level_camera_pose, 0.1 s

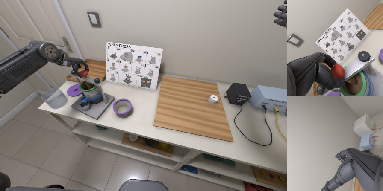R 335 49 369, -24 0 97, 92 33 23, 81, tips 13 -10 103, 18 89 104, 3 90 105, -11 90 102, -24 88 86. L -334 389 500, 0 100 0, -37 0 -93, 37, tips 16 -17 104, 19 -67 105, 5 -66 105, -8 -34 49, -18 -34 44. Base. Camera 1493, 0 75 66, 100 0 0
R584512342476500597592533523081t500500500i500500500m500500500r500500500l500500500 L416597375500600500463500407037t500500500i500500500m500500500r500500500l500500500 B500500500

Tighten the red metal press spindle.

L417597375500600500440500420022t498479494i499511498m501509497r500499499
